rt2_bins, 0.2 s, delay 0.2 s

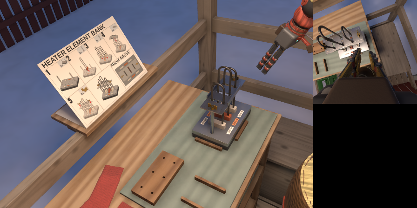R 336 -352 291, 40 -10 -91, -46 -88 -11, 27. Camera 321 606 936, 35 -67 -66, -92 -37 -12

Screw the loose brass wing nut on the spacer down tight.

0 128 128 128 128 128 128 202
